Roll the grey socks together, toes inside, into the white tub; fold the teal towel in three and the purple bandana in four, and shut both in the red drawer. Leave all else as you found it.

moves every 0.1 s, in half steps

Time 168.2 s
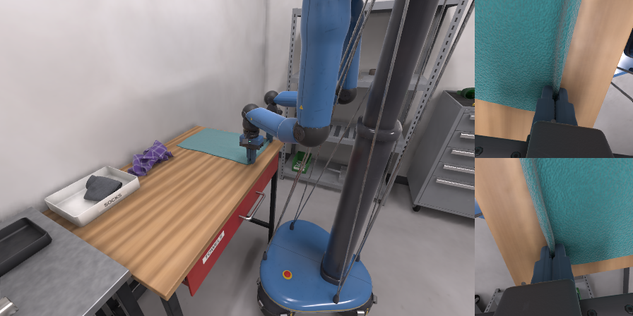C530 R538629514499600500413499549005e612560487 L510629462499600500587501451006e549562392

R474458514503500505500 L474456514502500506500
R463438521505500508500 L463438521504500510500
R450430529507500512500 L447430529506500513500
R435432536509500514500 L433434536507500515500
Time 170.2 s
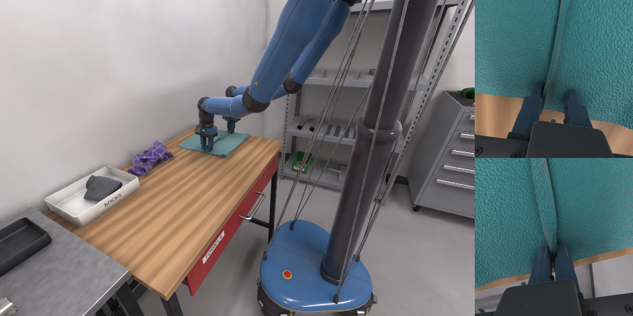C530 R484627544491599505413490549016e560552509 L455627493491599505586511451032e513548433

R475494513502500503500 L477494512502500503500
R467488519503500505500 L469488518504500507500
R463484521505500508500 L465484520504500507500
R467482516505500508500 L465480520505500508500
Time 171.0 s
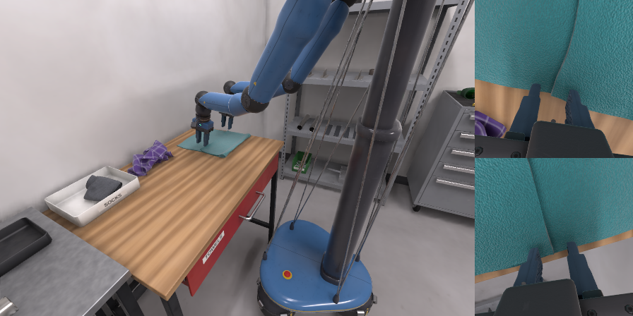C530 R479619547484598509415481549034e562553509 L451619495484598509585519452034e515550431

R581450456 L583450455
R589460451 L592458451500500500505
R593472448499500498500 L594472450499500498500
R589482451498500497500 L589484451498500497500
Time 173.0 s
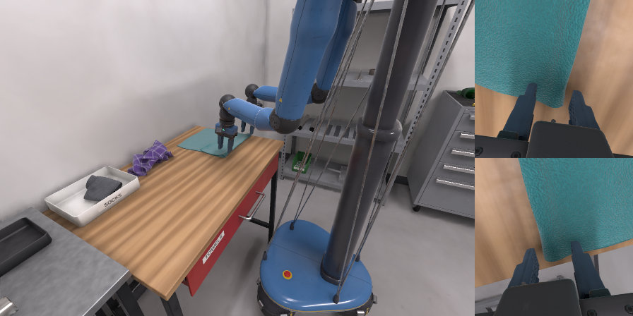C530 R507624531488599507414486549043e589561496 L479624481488599507586514451042e534560413

R498536501 L498538504
R500518500 L501520502
R502506499
L502502499500500500500
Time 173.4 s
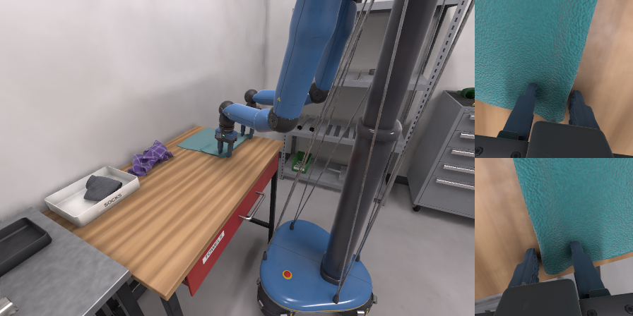C530 R507629531488599507414486549042e588561497 L479629481488599507586514451043e533559414

hold
R500504500499500498489 L500502500500500500489
hold
hold
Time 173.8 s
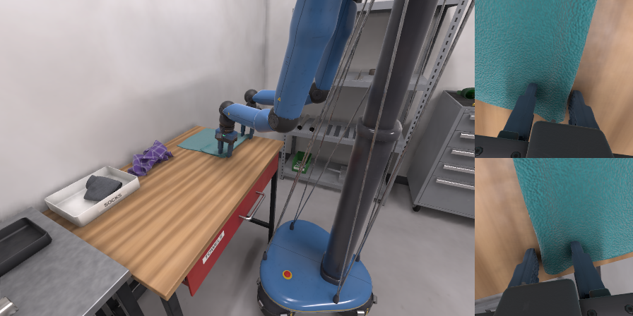C530 R507629531488599507414486549043e587561497 L479629481487599507586515451035e533559414

hold
L500502500499500498500
hold
R500502500500500500490 L500502500500500500490
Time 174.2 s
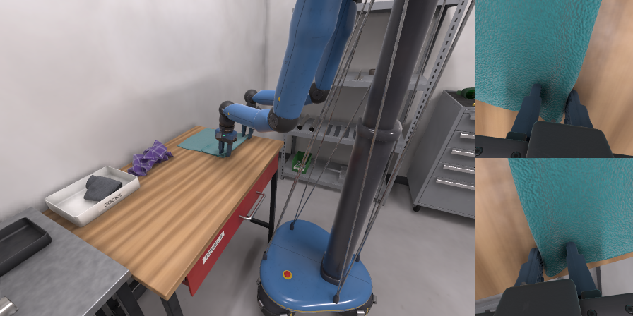C530 R507629531488599507414486549032e587561497 L479629481488599507586514451032e533559414

R497502502 L496502500
R495504503499500498490 L494504502499500498490
R492504505 L490504504499500498490
R492506505499500498493 L489504505500500500493
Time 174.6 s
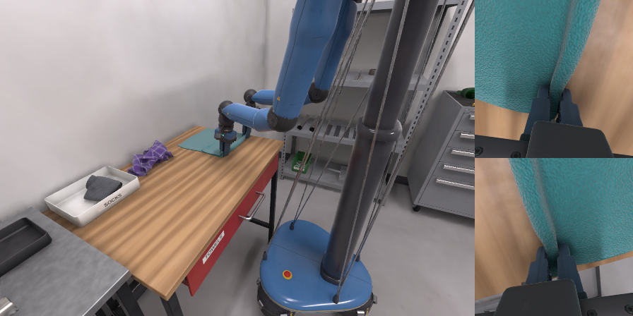C530 R506629532488599507414486549014e586561497 L478629482488599507586514451015e532559415

R492504505500500500493 L489504505500500500493
R490506506500500500494 L489506505497500499495
R488506507500500500494 L487506506497500499495
R488506507499500498495 L489508505
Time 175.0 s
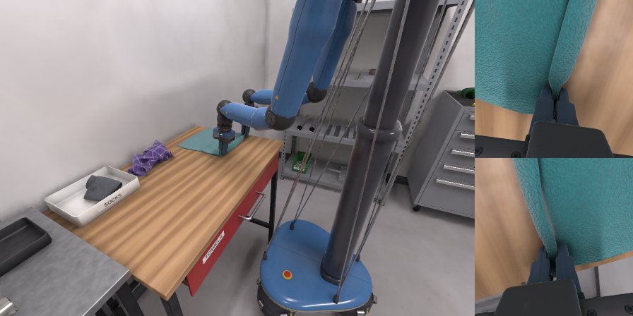C530 R504629533487599507414485549011e584561498 L476629483488599507586514451008e531558417

L489506502
R497506502 L493506500
hold
hold
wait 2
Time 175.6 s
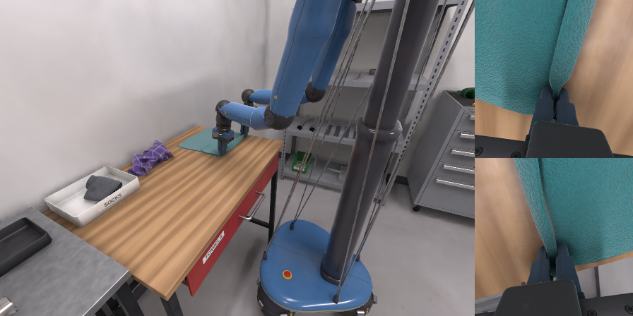C530 R503629533487599507414486549011e583560499 L475629484488599507586514451008e530558418

R505500497499500498500 L504502495499500498500
R516496492497500495500 L515496490498500497500
R536490482497500492500 L533490481496500493500
R553484471497500492500 L552486470496498493500
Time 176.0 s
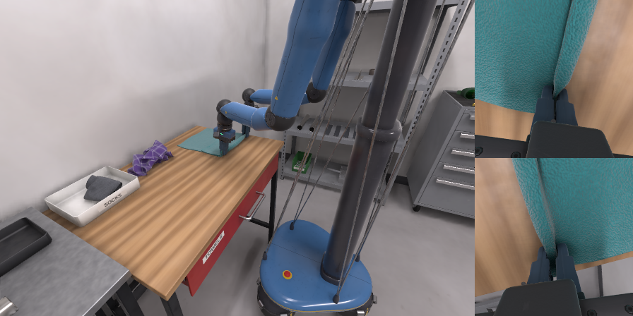C530 R507628531490599505414489549011e586561497 L478628482491599505586511451006e532559416

R568486462497500495500 L568488462497498495500
R578492458498500497500 L578492455498500497500
R581496456 L580494454
R581496456499500498500 L581496456499500498500
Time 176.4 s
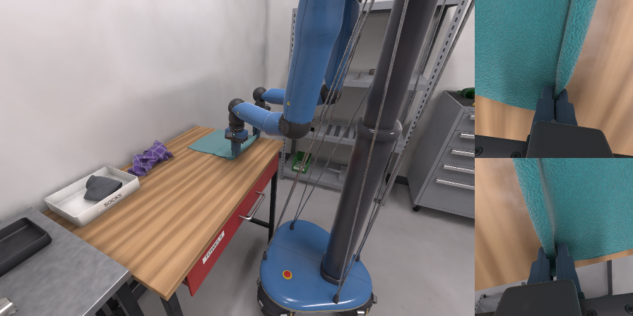C530 R523626522493600504413492549011e601562491 L494626472493600504587508451006e542561404

R581498456498500497500 L581498456498500497500
R579498457 L579500457
R576498459 L576498459
R573498461499500498500 L571498460499500498500
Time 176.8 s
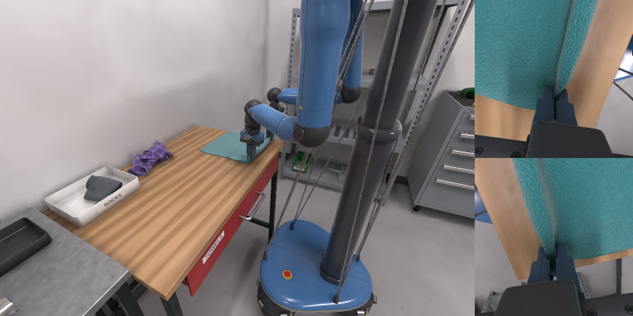C530 R540625512494600503413493549011e619559485 L511625463494600503587507451006e550561389

R556498469 L555498467
R535500480499500498500 L535500480501500497500
R516500492 L516500492
L503500498499500498500
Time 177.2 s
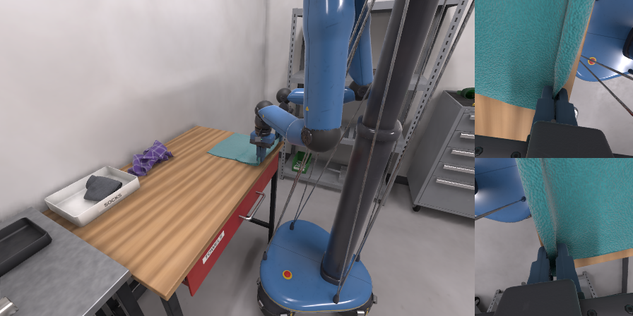C530 R549625507495600503413494549011e628556484 L520625458495600503587506451006e552560382

L498500501
hold
R500500500 L500500500
R498498501 L500498500
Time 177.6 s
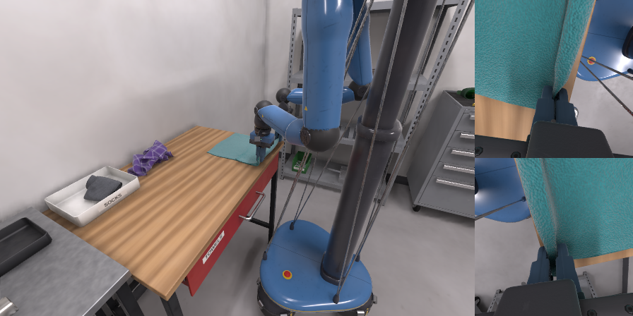C530 R549625508495600502413495549011e627556484 L520625458495600503587506451006e552560382

R490488504 L493490504
R480476510 L480476510
R463460521501500502500 L462460519501500502500
R447448529503500505500 L447446529503500505500
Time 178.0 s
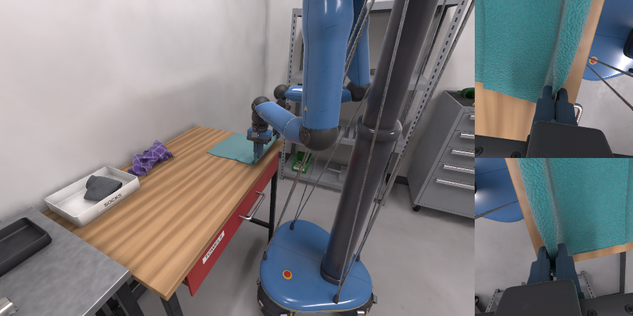C530 R544620510494600503413494549011e623557484 L516620460495600503587506451006e551561385

R432440538506500510500 L434440537505500511500
R422442545507500512500 L425442543506500513500
R412456548506500510500 L417456545505500511500
R409474551505500508500 L410474548504500510500
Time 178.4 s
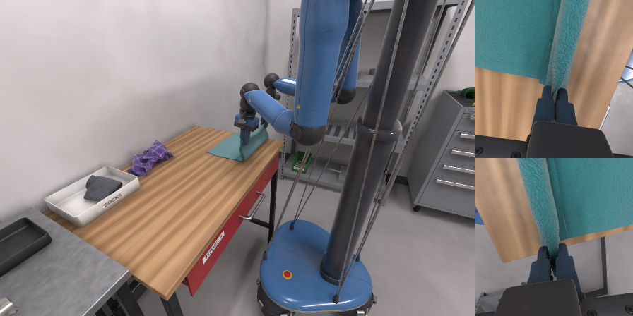C530 R528608519487599507414485549011e610561488 L500608469487599507586515451006e546562396

R404496551 L409496551
R407516552 L411516549
R414532547 L416534546500500500490
R422544542 L422546542
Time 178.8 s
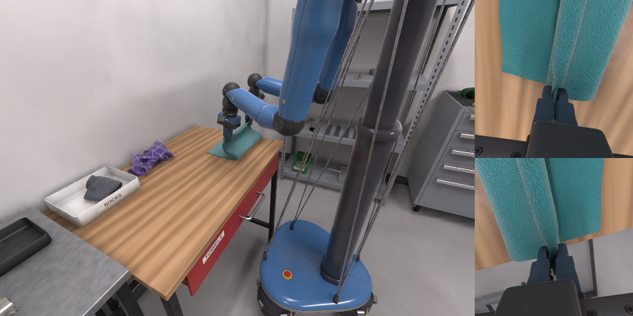C530 R508611531486599508414483549011e590561496 L480611480486599508586516451006e536560411

R431552537500500500500 L434552534500500500500
R444552531499500498500 L447552529499500498500
R458546524498500497500 L460546523498500497500
R469540518497500495500 L470540519497500495500
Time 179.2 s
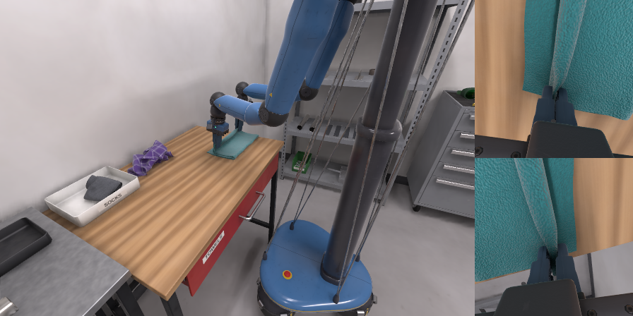C530 R495622538488599507414486549011e575559502 L468622487488599506586514451005e526556422

R479528511497500495500 L480528510497500495500
R487518506498500497510 L487516506500500496510
R492508505499500498505 L492508505
R492502505500500500521 L492504505500500500526
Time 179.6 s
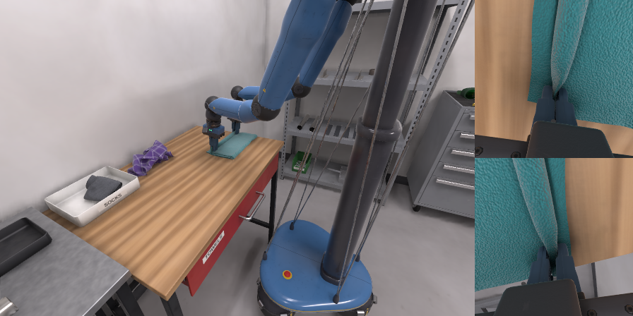C530 R491627540491599505413490549011e569556505 L464626489491599505587510451006e521553427

R489500505 L490502506
R485500507500500500513 L484500508501500502526
R475494513502500503500 L475494513502500503500
R467488519504500507500 L469488518503500508500
